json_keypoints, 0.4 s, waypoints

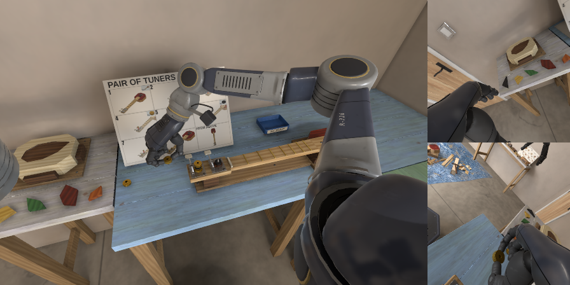R 489 -133 945, 0 -1 -100, -1 100 -1, 9, tips 18 30 106, 18 63 108, 7 45 63, -10 43 56, -22 42 51. L 424 389 1067, 0 0 -100, -100 0 0, 96, tips 15 12 123, 21 -106 124, 4 -106 125, -13 -107 122, -28 -104 102. Base. Camera 104 -44 1370, 62 -39 -69, -53 -85 0
{"right": {"points": [489.6, -132.1, 1065.2, 489.5, -147.4, 945.3, 489.2, -118.5, 945.1], "thumb": [17.9, 30.1, 106.1], "index": [18.5, 63.2, 108.0], "middle": [6.5, 44.9, 62.7], "ring": [-10.2, 42.8, 55.6], "little": [-21.8, 41.6, 50.5]}, "left": {"points": [424.3, 388.5, 1187.4, 366.0, 388.7, 1067.6, 482.0, 388.7, 1067.3], "thumb": [15.1, 12.0, 123.1], "index": [21.1, -105.7, 124.2], "middle": [4.0, -106.2, 125.3], "ring": [-12.5, -106.9, 121.6], "little": [-28.1, -104.4, 102.2]}, "base": [0.0, 0.0, 0.000]}

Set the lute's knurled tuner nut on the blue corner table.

{"right": {"points": [503.2, -81.3, 1037.7, 499.5, -90.7, 917.7, 508.7, -73.0, 917.7], "thumb": [18.2, 35.1, 103.2], "index": [19.5, 55.5, 104.4], "middle": [6.6, 45.0, 62.7], "ring": [-10.3, 43.0, 55.2], "little": [-21.1, 40.8, 51.1]}, "left": {"points": [424.1, 388.8, 1187.5, 365.9, 388.8, 1067.6, 481.9, 388.8, 1067.4]}}
